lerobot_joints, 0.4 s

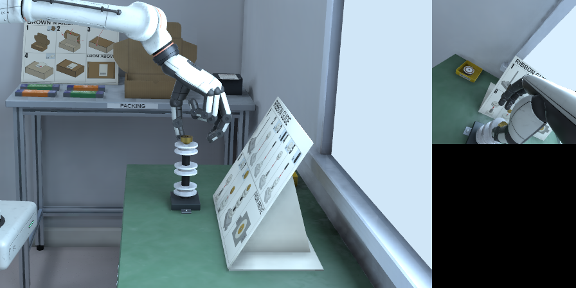R joints 4 -1 97 -14 55 -16, 636 -20 180, -1 -1 -100, 100 -6 -1, 53, tips 19 24 178, 34 98 178, 9 99 178, -14 57 93, -30 55 85. Torso joints 361. Camera 697 -1702 621, -1 96 -27, 100 2 4
{"j1.pos": 4.2, "j2.pos": -1.1, "j3.pos": 97.1, "j4.pos": -14.4, "j5.pos": 55.3, "j6.pos": -15.8, "grip.pos": 39, "thumb_x.pos": 19.4, "thumb_y.pos": 23.7, "thumb_z.pos": 177.8, "index_x.pos": 33.6, "index_y.pos": 97.9, "index_z.pos": 177.8, "middle_x.pos": 8.8, "middle_y.pos": 98.6, "middle_z.pos": 178.1, "ring_x.pos": -13.9, "ring_y.pos": 56.7, "ring_z.pos": 93.5, "little_x.pos": -30.0, "little_y.pos": 55.4, "little_z.pos": 84.9, "t1.pos": 361.0}

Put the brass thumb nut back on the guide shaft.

{"j1.pos": 2.6, "j2.pos": 3.4, "j3.pos": 92.1, "j4.pos": -15.8, "j5.pos": 55.8, "j6.pos": -13.8, "grip.pos": 31, "thumb_x.pos": 22.3, "thumb_y.pos": 34.6, "thumb_z.pos": 176.3, "index_x.pos": 33.6, "index_y.pos": 97.8, "index_z.pos": 177.8, "middle_x.pos": 8.8, "middle_y.pos": 99.3, "middle_z.pos": 178.1, "ring_x.pos": -14.0, "ring_y.pos": 56.8, "ring_z.pos": 93.6, "little_x.pos": -29.6, "little_y.pos": 55.4, "little_z.pos": 84.9, "t1.pos": 361.1}
